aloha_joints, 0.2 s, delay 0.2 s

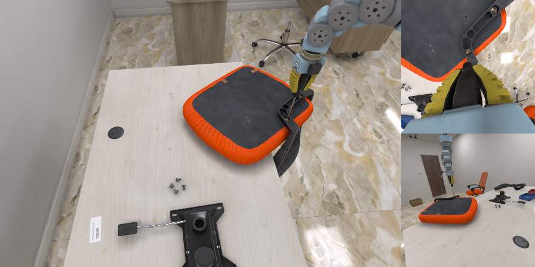R joints 27 23 -15 6 -10 -31 -126, 792 -63 258, 1 0 -100, -80 -60 0, 17. Torso joints 427. Base. Camera 839 695 854, 26 -57 -78, -92 -39 -2
[0.475, 0.407, -0.261, 0.097, -0.171, -0.549, -2.204, 0.19, 0.427, 0.000, 0.000, 0.000]

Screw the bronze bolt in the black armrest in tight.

[0.458, 0.410, -0.249, 0.094, -0.160, -0.547, -2.172, 0.05, 0.427, 0.000, 0.000, 0.000]
